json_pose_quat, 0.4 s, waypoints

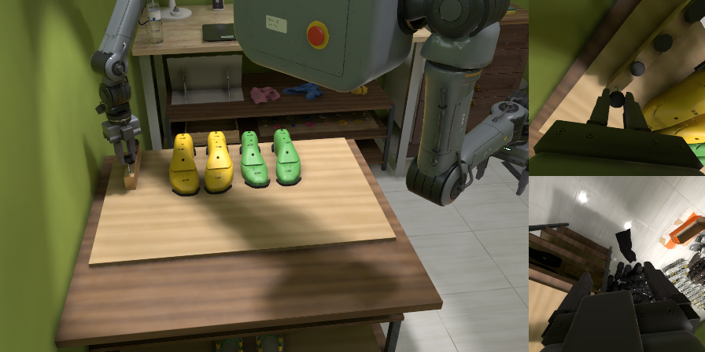R 425 -277 162, 0 0 -100, 0 -100 0, 94. L -122 603 119, 0 0 -100, 99 -14 0, 26. Base. Camera -768 -568 892, 61 57 -55, 68 -73 -1
{"right": {"position": [0.425, -0.277, 0.162], "rotation": [0.000, 1.000, 0.000, 0.000], "gripper": 0.094}, "left": {"position": [-0.122, 0.603, 0.119], "rotation": [0.002, -0.754, -0.657, 0.001], "gripper": 0.026}, "base": [0.000, 0.000, 0.000]}

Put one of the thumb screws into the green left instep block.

{"left": {"position": [-0.067, 0.573, 0.164], "rotation": [0.001, -0.644, -0.765, 0.001], "gripper": 0.000}}
